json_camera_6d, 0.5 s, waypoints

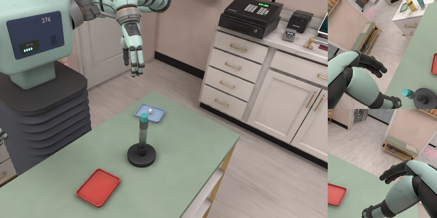R -344 38 495, 20 58 79, 75 42 -51, 61, tips 13 5 105, 18 76 106, 3 80 105. L -89 -115 673, -10 79 61, -48 -57 66, 49, tips 13 -8 105, 20 -70 106, 5 -70 105. Base. Camera 664, 10 -79 -61
{"right": {"position": [-0.344, 0.038, 0.495], "rotation": [0.627, -0.695, 0.353, 0.752, 0.421, -0.506], "gripper": 0.061, "thumb": [0.013, 0.005, 0.105], "index": [0.018, 0.076, 0.106], "middle": [0.003, 0.080, 0.105]}, "left": {"position": [-0.089, -0.115, 0.673], "rotation": [-0.869, 0.227, -0.440, -0.485, -0.573, 0.660], "gripper": 0.049, "thumb": [0.013, -0.008, 0.105], "index": [0.020, -0.070, 0.106], "middle": [0.005, -0.070, 0.105]}, "base": [0.000, 0.000, 0.000]}

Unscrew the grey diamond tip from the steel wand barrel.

{"right": {"position": [-0.254, 0.061, 0.608], "rotation": [0.458, -0.872, -0.171, 0.654, 0.461, -0.599], "gripper": 0.070, "thumb": [0.013, -0.002, 0.105], "index": [0.018, 0.080, 0.105], "middle": [0.003, 0.081, 0.105]}, "left": {"position": [-0.075, -0.070, 0.695], "rotation": [-0.991, -0.132, 0.004, 0.084, -0.602, 0.794], "gripper": 0.046, "thumb": [0.013, -0.010, 0.105], "index": [0.020, -0.069, 0.106], "middle": [0.005, -0.068, 0.105]}, "base": [0.000, 0.000, 0.000]}
